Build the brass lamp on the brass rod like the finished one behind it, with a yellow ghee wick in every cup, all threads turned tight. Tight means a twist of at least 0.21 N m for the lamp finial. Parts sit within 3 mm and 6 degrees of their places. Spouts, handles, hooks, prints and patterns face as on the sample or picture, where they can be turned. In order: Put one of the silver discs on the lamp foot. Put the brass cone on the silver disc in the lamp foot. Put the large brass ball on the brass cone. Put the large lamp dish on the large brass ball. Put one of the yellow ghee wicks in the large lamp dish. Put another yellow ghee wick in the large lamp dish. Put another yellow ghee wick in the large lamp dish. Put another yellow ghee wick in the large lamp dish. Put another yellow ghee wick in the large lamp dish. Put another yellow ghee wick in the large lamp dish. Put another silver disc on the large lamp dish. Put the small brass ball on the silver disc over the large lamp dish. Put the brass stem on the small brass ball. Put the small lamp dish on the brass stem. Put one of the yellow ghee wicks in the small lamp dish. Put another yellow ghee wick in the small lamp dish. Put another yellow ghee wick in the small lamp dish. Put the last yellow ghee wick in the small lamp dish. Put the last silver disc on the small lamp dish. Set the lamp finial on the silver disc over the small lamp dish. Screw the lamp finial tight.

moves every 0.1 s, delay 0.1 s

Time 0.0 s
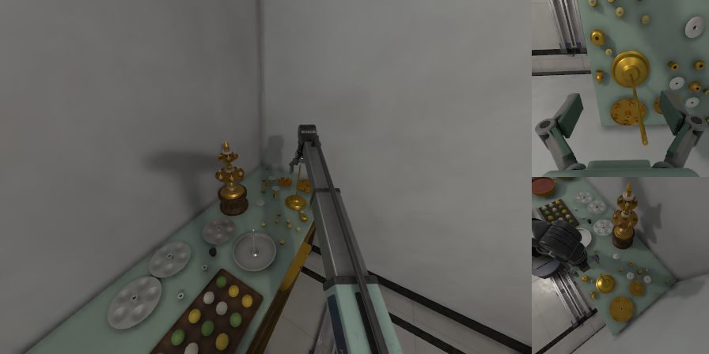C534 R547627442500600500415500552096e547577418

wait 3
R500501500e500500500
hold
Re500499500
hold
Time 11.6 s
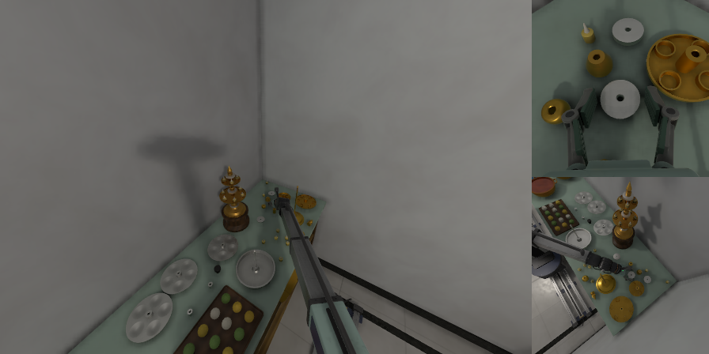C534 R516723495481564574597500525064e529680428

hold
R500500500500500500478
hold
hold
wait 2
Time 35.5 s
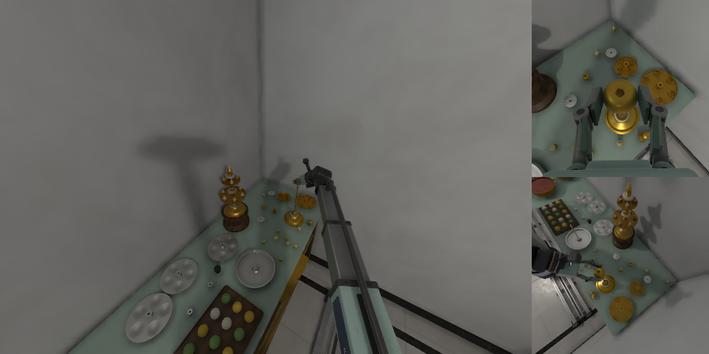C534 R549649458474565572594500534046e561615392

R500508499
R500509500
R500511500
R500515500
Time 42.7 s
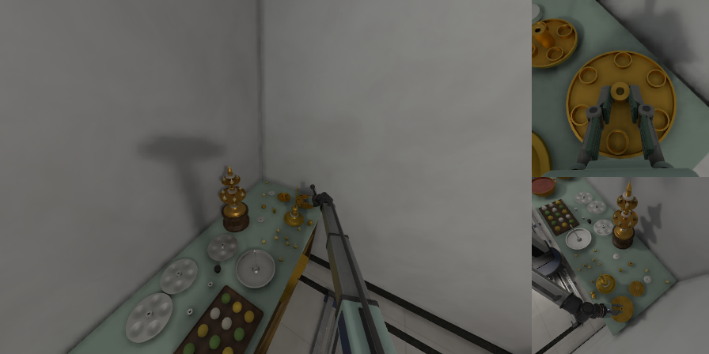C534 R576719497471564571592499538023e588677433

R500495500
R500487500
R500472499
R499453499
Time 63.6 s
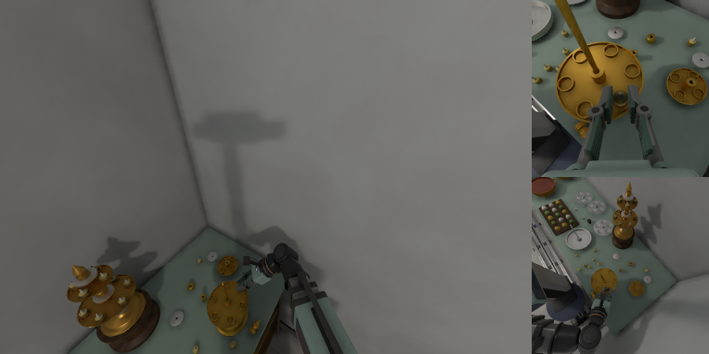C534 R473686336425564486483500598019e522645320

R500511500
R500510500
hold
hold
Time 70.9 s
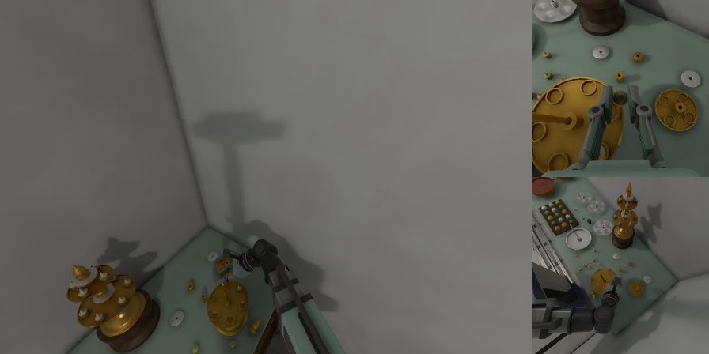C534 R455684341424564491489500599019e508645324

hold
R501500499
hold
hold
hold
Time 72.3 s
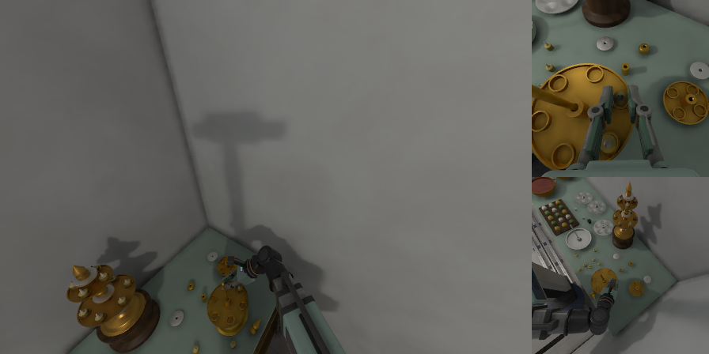C534 R458690339424564491488501599019e511649321

hold
hold
R500500500500500500511
hold
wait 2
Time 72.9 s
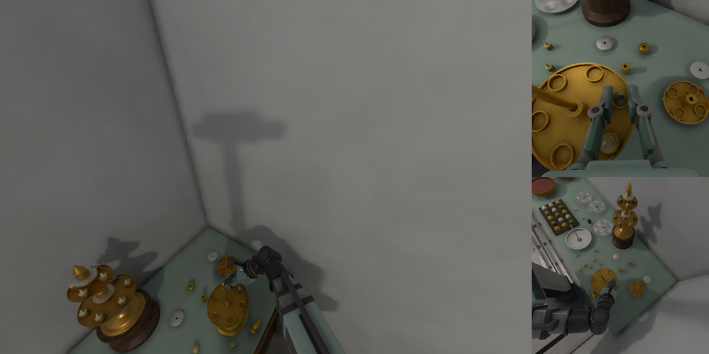C534 R458690339424564491488501599019e510649321

hold
hold
R501496500
R504488501
R505476501
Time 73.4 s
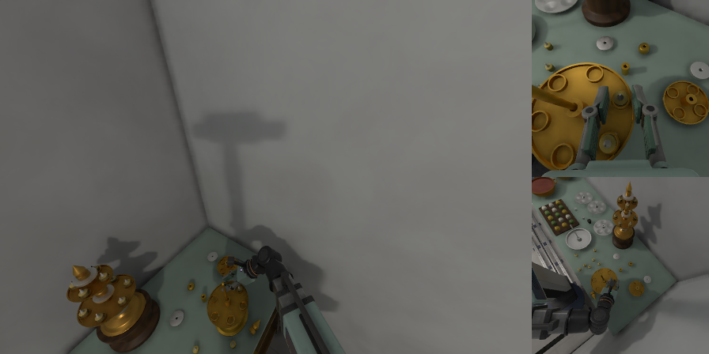C534 R458690339424564491488501599030e511648321

R504463500500499499500
R493458497500498498500
R474459494501496497500
R458463492501495496500
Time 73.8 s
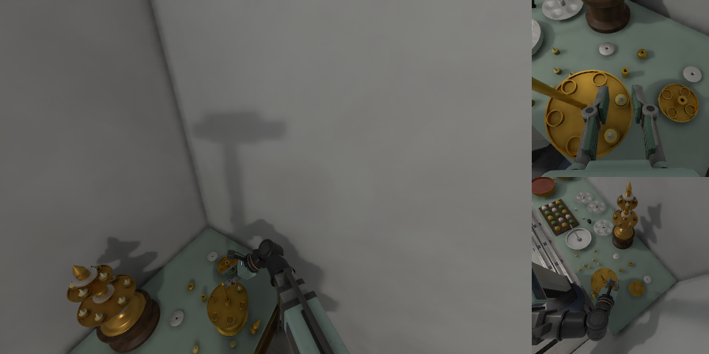C534 R458677339425566490487500599030e508637321

R449466491501495495500
R447467490501495494500
R446469488501494494500
R446473483501493494500
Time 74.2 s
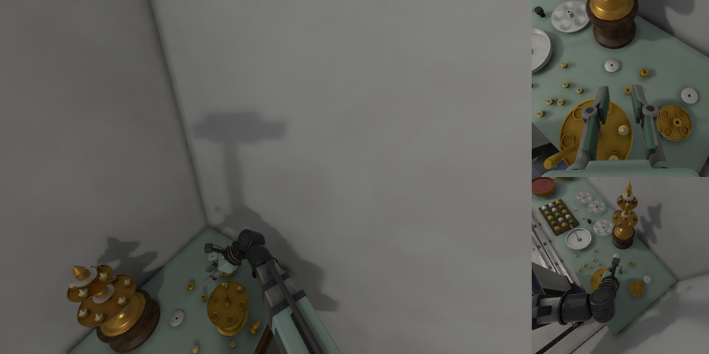C534 R441665335431571486481500598030e490624321

R447481476501492493500
R454495467502491492500
R466513459503490491500
R481530456503490491500
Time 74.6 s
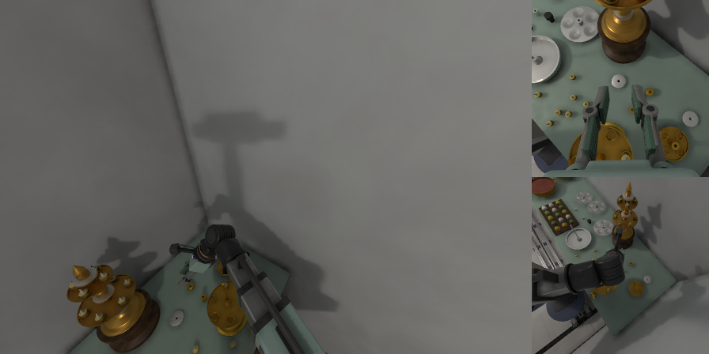C534 R423660326439577481471500596030e471619316

R495541456502491492500
R505547459502493494500
R511549461502494494500
R513550462502494495500
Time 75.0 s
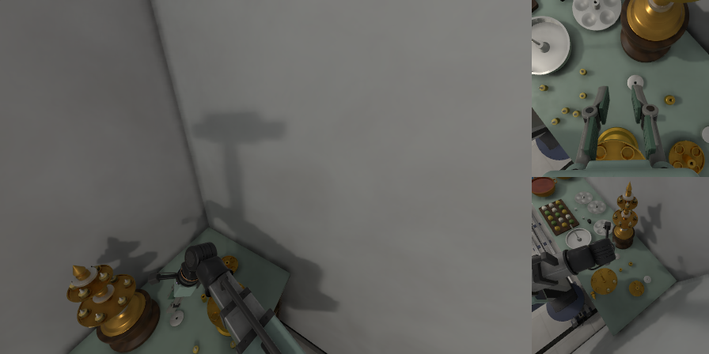C534 R421674311449583478461501592030e468629304

R514550463502494495500
R514550462503494495500
R514550462503494494500
R513548463503495494500
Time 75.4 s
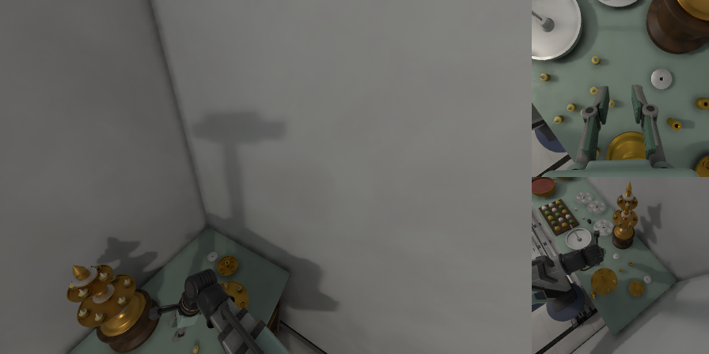C534 R426692297456587477455500589030e470642292

R513545466502495495500
R511538472502495496500
R508529479501496497500
R505518487501498498500
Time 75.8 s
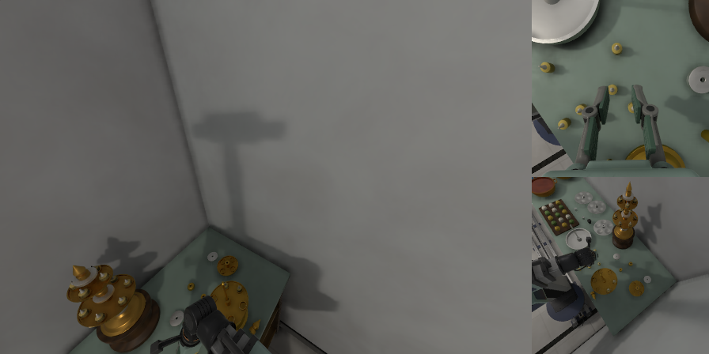C534 R430708286462590478449500586030e471652283

R503509493
hold
hold
hold
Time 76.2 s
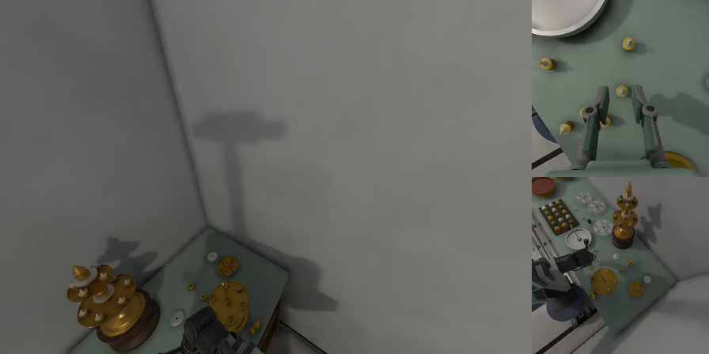C534 R431711283464590478448500586030e472654282

R499506501
R498513502
R498519502
R499521501
R500519500
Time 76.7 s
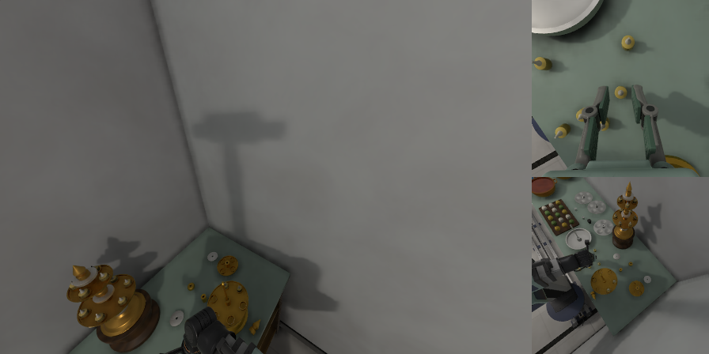C534 R431716284464590478448501586030e471658282

R501516500
hold
R500504500
R500501500
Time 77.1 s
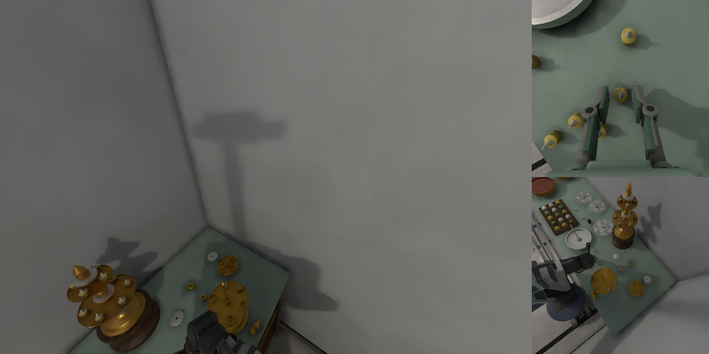C534 R431721284464590478448501586030e471662283

hold
hold
R500500500500500500487
hold
hold
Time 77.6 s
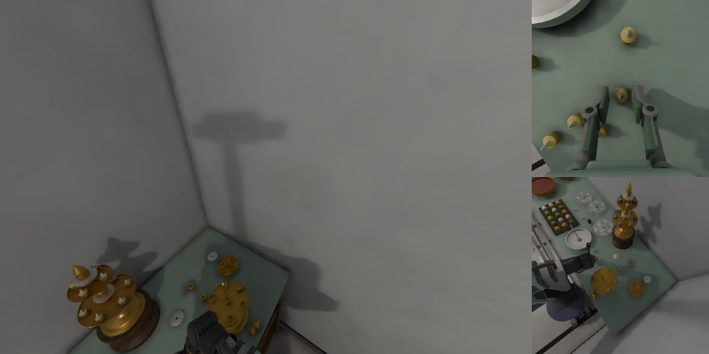C534 R431721284464590478448500586022e471662283

R500500500500500500496
hold
hold
R500495500
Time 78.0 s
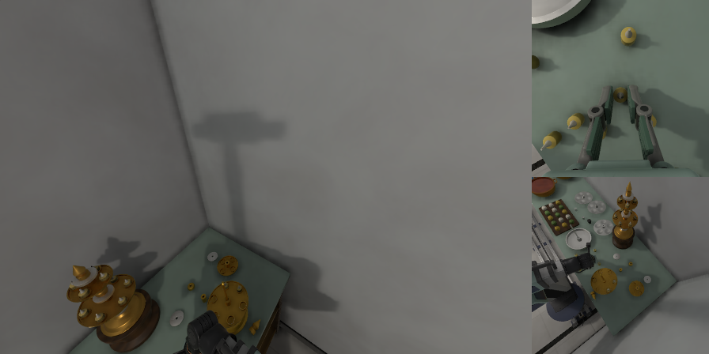C534 R431721284464590478448500586019e471662283

R500486500
R500472500
R500458500
R500446500
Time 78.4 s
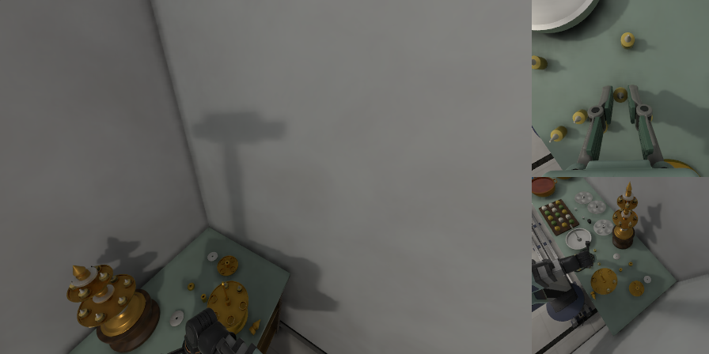C534 R431712284464591478448500586019e471655282

R500438500
R500434500
R500433500
R501432500
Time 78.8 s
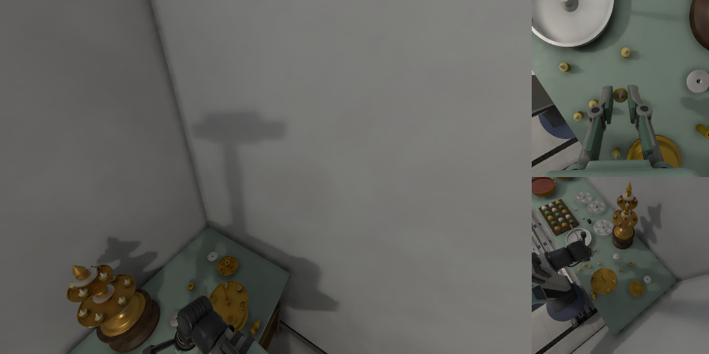C534 R431693284464591478448500586019e472641282

R502432502
R507433506
R513436511
R522441518500499500500
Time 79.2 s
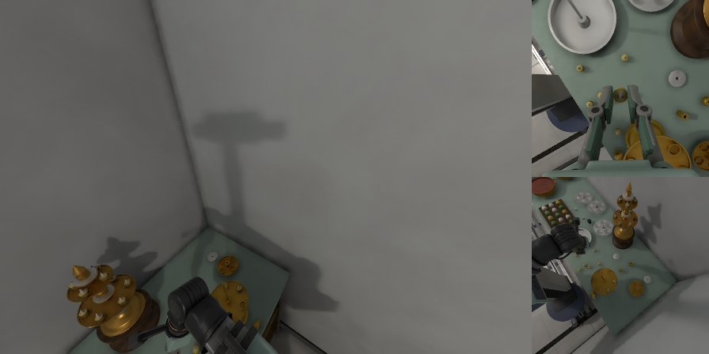C534 R433669285464591478448500586019e473622282

R531449525
R539460532500498500500
R546471537
R550482541
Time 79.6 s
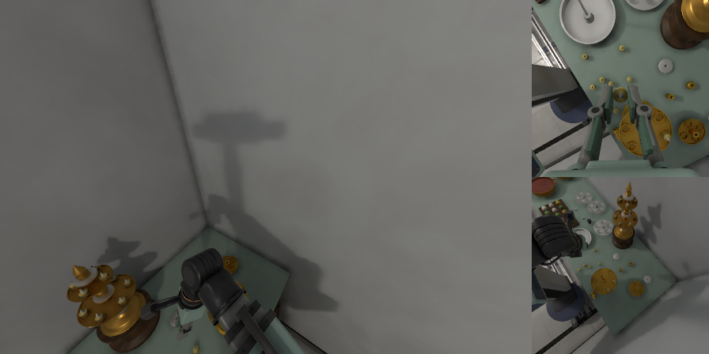C534 R444651294464590478447500585019e480608289

R553491542500498499500
R553500543
R553507543500498499500
R551517541
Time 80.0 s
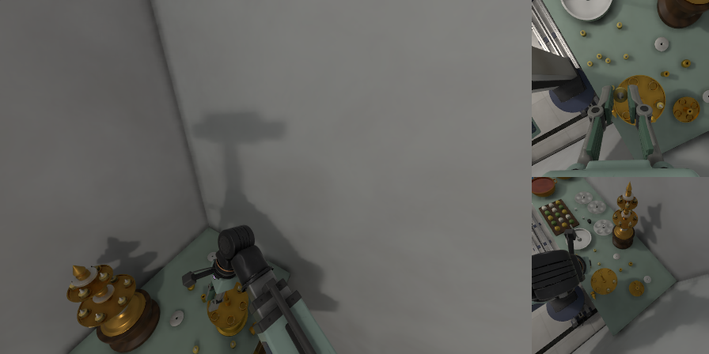C534 R464649311464590477446500584019e497604304

R547529537500498500500
R537542530
R526555521
R513561511
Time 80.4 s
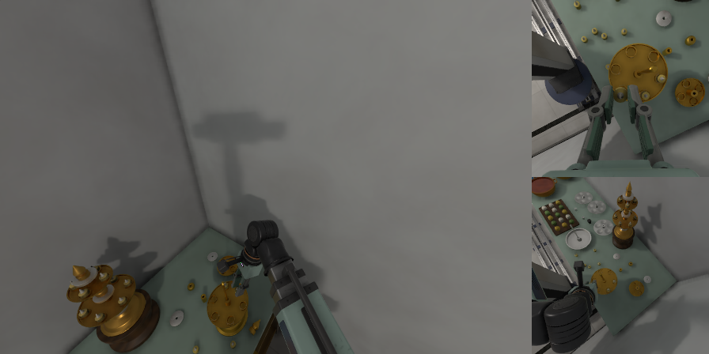C534 R477659321464590475444500583019e506611312

R503562502
R497553498501500499500
R495540496
R496524497
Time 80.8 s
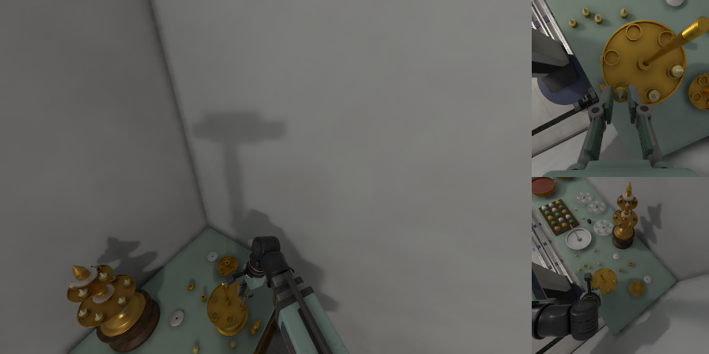C534 R478681322465590476444501583019e508630313

R498512498
hold
hold
hold
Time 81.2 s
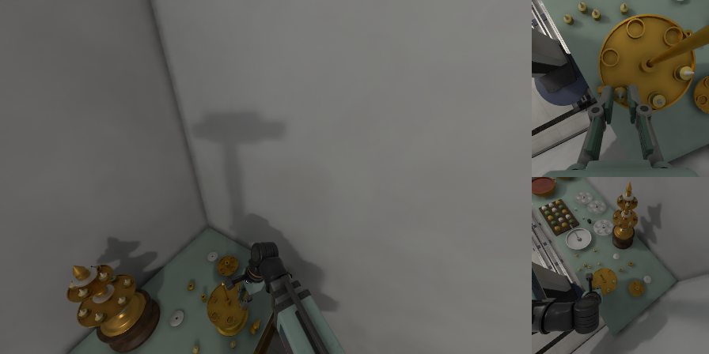C534 R477685322465591476444500583019e508633313

R500504500
R501508500
R501511500
R501511500
R500511500
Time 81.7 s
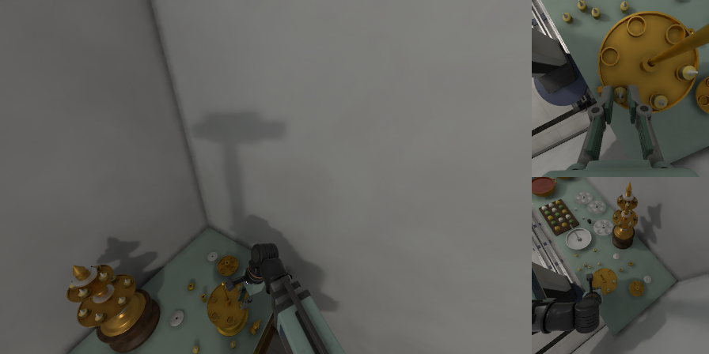C534 R477687322465591476444500583019e508635313

R500509500
R500506500
hold
hold
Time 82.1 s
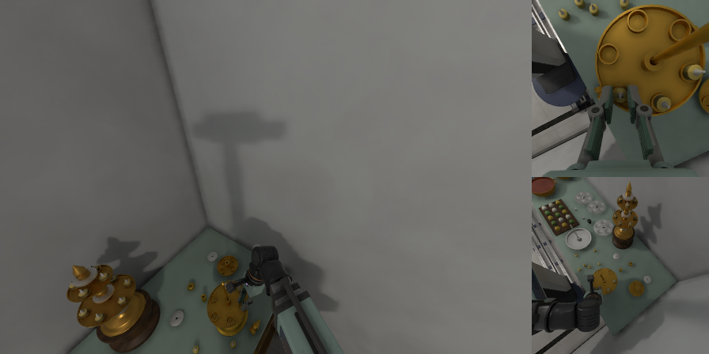C534 R477690322465591476444500583019e508637313

hold
R500500500500500500511
hold
hold
hold
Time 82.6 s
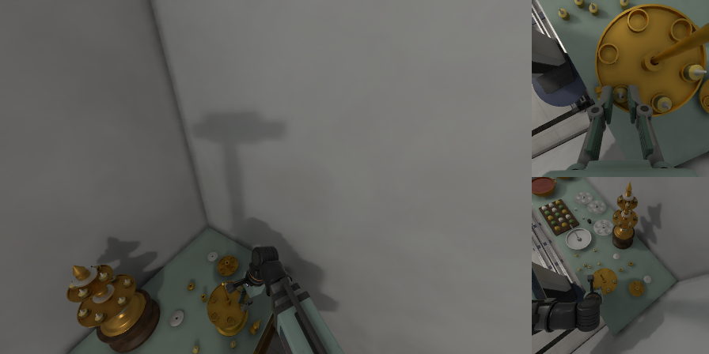C534 R477690322465591476444500583025e508637313

R500499500
R501491501
R503480502
R504465502
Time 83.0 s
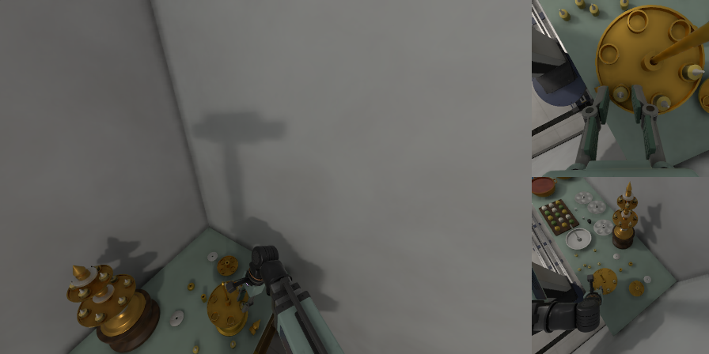C534 R478688322465591476444500583030e508636313

R503453502500500499500
R499443500501500498500
R494438497502500497500
R491435495502500496500
